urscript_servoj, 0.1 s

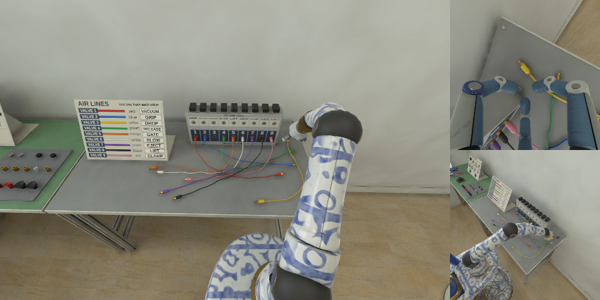R joints 20 51 1 78 22 22 145, 719 -200 929, 53 -3 -85, -85 5 -53, 26, tips 0 -21 132, 18 10 132, -18 11 132. Torso joints 572. Base. Head 0 48. Camera 20 151 1595, 67 0 -74, 0 -100 0
servoj([0.3563, 0.8877, 0.0121, 1.3588, 0.3869, 0.3818, 2.5270])
rq_move(208)
set_thumb([0.000, -0.021, 0.132])
set_index([0.018, 0.010, 0.132])
set_middle([-0.018, 0.011, 0.132])
set_torso([0.572])
set_base([0.000, 0.000, 0.0000])
set_head([0.0004, 0.8365])

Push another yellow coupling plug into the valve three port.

servoj([0.3697, 0.9229, 0.0305, 1.3483, 0.4060, 0.3434, 2.5176])
rq_move(207)
set_index([0.018, 0.010, 0.133])
set_middle([-0.018, 0.011, 0.133])
set_base([0.000, 0.000, 0.0001])
